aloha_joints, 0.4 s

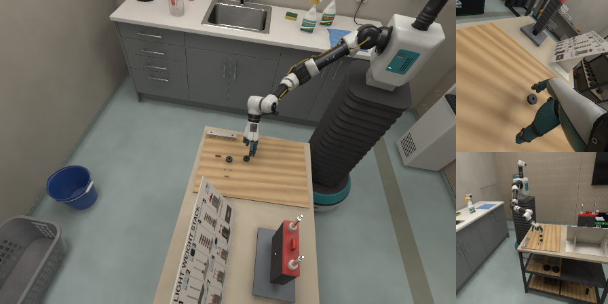R joints 18 45 68 62 -60 -35, 483 -527 72, 0 0 -100, 97 25 0, 96, tips 15 -12 123, 24 105 125, 6 106 125, -10 40 66, -21 39 59. Torso joints 410. Base. Camera 1278 -443 1048, -58 -15 -80, -35 94 7
[0.308, 0.777, 1.190, 1.088, -1.040, -0.614, 1.00, 0.015, -0.012, 0.123, 0.024, 0.105, 0.125, 0.006, 0.106, 0.125, -0.010, 0.040, 0.066, -0.021, 0.039, 0.059, 0.410, 0.000, 0.000, 0.000]

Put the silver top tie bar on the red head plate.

[0.306, 0.776, 1.197, 1.084, -1.041, -0.607, 1.00, 0.016, -0.013, 0.123, 0.023, 0.105, 0.124, 0.006, 0.107, 0.125, -0.010, 0.040, 0.066, -0.021, 0.039, 0.059, 0.410, -0.012, -0.066, -0.008]
